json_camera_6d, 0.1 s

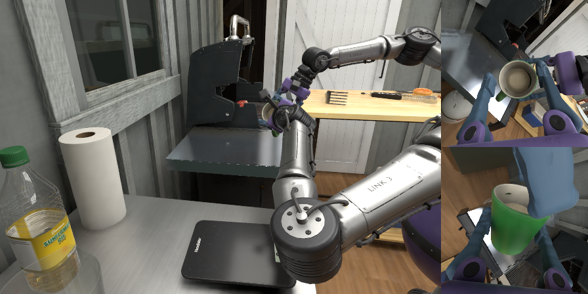R 197 -109 901, -49 79 37, -67 -62 42, 77. L 161 -115 837, -12 -27 96, 53 -83 -17, 76. Camera 436, -2 -92 -39
{"right": {"position": [0.197, -0.109, 0.901], "rotation": [-0.556, 0.040, -0.830, -0.669, -0.615, 0.418], "gripper": 0.077}, "left": {"position": [0.161, -0.115, 0.837], "rotation": [-0.841, -0.485, -0.239, 0.528, -0.832, -0.172], "gripper": 0.076}}

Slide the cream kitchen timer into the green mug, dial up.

{"right": {"position": [0.197, -0.111, 0.901], "rotation": [-0.556, 0.041, -0.830, -0.669, -0.616, 0.417], "gripper": 0.067}, "left": {"position": [0.159, -0.115, 0.834], "rotation": [-0.841, -0.485, -0.239, 0.528, -0.832, -0.172], "gripper": 0.076}}
